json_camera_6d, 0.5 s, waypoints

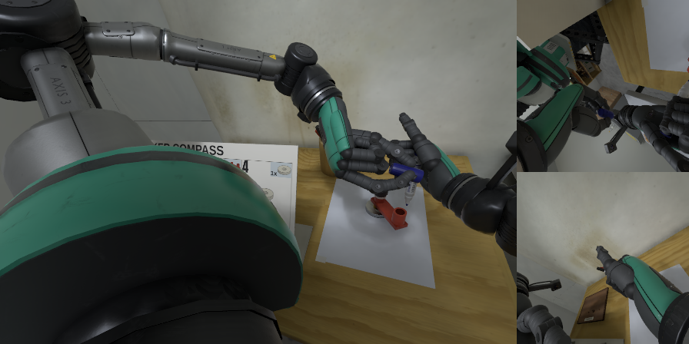R 216 -36 449, -81 -15 56, 53 -58 62, 0, tips 65 95 79, 23 47 60, 5 47 60, -12 43 59, -29 42 58. L 200 -3 328, 91 32 -27, 37 -91 18, 8, tips 16 -35 124, 24 -61 125, 6 -56 125, -10 -43 56, -22 -42 51. Base. Head 67 32. Camera 463, -20 -78 -59
{"right": {"position": [0.216, -0.036, 0.449], "rotation": [-0.227, -0.803, -0.551, 0.533, -0.576, 0.620], "gripper": 0.000, "thumb": [0.065, 0.095, 0.079], "index": [0.023, 0.047, 0.060], "middle": [0.005, 0.047, 0.060], "ring": [-0.012, 0.043, 0.059], "little": [-0.029, 0.042, 0.058]}, "left": {"position": [0.200, -0.003, 0.328], "rotation": [0.190, 0.263, 0.946, 0.371, -0.911, 0.179], "gripper": 0.008, "thumb": [0.016, -0.035, 0.124], "index": [0.024, -0.061, 0.125], "middle": [0.006, -0.056, 0.125], "ring": [-0.010, -0.043, 0.056], "little": [-0.022, -0.042, 0.051]}, "base": [0.000, 0.000, 0.000], "head": [1.175, 0.560]}

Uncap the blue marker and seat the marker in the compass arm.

{"right": {"position": [0.215, -0.033, 0.452], "rotation": [-0.229, -0.808, -0.543, 0.535, -0.570, 0.623], "gripper": 0.000, "thumb": [0.063, 0.096, 0.079], "index": [0.023, 0.048, 0.058], "middle": [0.005, 0.048, 0.058], "ring": [-0.012, 0.044, 0.057], "little": [-0.029, 0.043, 0.057]}, "left": {"position": [0.200, -0.003, 0.328], "rotation": [0.190, 0.262, 0.946, 0.372, -0.911, 0.178], "gripper": 0.000, "thumb": [0.018, -0.045, 0.121], "index": [0.022, -0.051, 0.122], "middle": [0.006, -0.055, 0.125], "ring": [-0.010, -0.043, 0.056], "little": [-0.021, -0.042, 0.051]}, "base": [0.000, 0.000, 0.000], "head": [1.174, 0.560]}
